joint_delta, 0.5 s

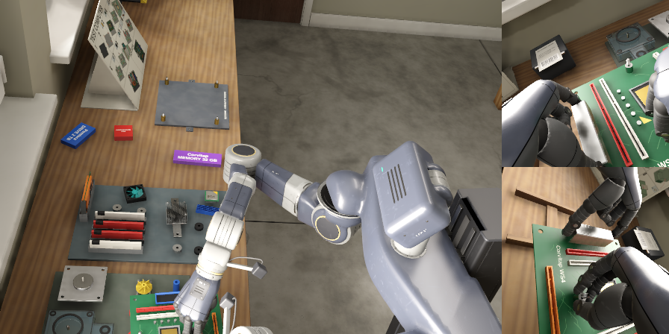R joints 47 82 -79 117 78 -67 15, 410 -57 114, 0 0 -100, 58 81 0, 2, tips 15 38 124, 24 56 125, 5 53 124, -10 43 56, -22 41 51. L joints 37 82 -81 117 53 -82 84, 456 51 120, 0 -26 -97, -100 -1 0, 60, tips 14 4 125, 14 -96 125, 6 -45 63, -10 -43 56, -22 -42 51. Torso joints 459. Base. Camera 552 715 1293, -19 -73 -66, -98 16 11

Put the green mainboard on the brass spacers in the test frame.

R498501502500500501501498t502523490i497487495m500493497r499500500l501499501 L500500498502496502500485t501477502i502526501m500500500r500500500l500500500 B489382494
